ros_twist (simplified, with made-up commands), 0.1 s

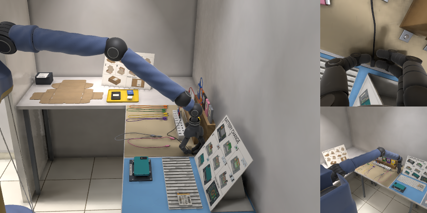R 71 -1223 1, 0 0 -100, 47 -88 0, 11, tips 0 -17 158, 15 16 159, -15 16 159. Base. Camera -1538 -1182 1012, 91 8 -42, 10 -99 3

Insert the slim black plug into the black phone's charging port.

twist: {linear: {x: 0.001, y: -0.004, z: 0.002}, angular: {x: 0.00, y: 0.00, z: 0.00}}
gripper: {position: 0.012}
thumb: {thumb_x: 0.000, thumb_y: 0.000, thumb_z: 0.000}
index: {index_x: 0.000, index_y: 0.000, index_z: 0.000}
middle: {middle_x: 0.000, middle_y: 0.000, middle_z: 0.000}
cmd_vel: {linear: {x: 0.000, y: 0.000}, angular: {z: 0.00}}
